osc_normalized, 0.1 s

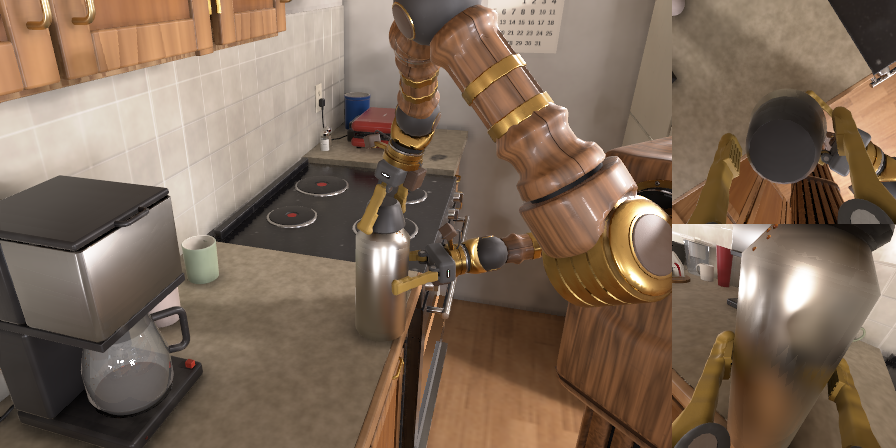R 497 211 131, 28 96 -9, 96 -28 0, 99. L 502 228 255, 27 13 -95, 43 -90 0, 99. Camera -250 702 657, 81 -40 -43, -45 -89 -1

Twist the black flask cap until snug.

[0.000, 0.000, 0.000, 0.000, 0.000, 0.000, -0.78, -0.005, -0.002, -0.002, -0.040, 0.094, -0.002, -0.98]
